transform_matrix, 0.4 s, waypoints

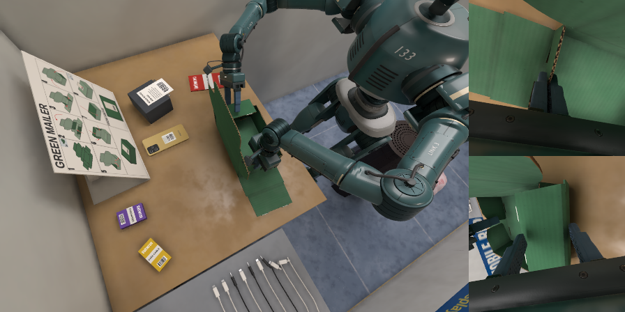R 499 -117 86, 14 62 -77, 16 -79 -60, 63. L 491 115 48, 12 2 -99, 14 -99 0, 2. Base. Camera 708 345 766, -20 -36 -91, -94 33 7
right matrix: 0.978 0.158 0.137 0.499 0.040 -0.785 0.618 -0.117 0.206 -0.599 -0.774 0.086; gripper: 0.063
left matrix: 0.983 0.136 0.121 0.491 0.135 -0.991 0.017 0.115 0.122 -0.001 -0.992 0.048; gripper: 0.002
base: 0.000 0.000 0.000

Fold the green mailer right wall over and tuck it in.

right matrix: 0.966 0.116 0.231 0.509 0.043 -0.953 0.299 -0.087 0.255 -0.278 -0.926 0.083; gripper: 0.069
left matrix: 0.983 0.136 0.121 0.492 0.135 -0.991 0.015 0.116 0.122 0.001 -0.993 0.047; gripper: 0.003
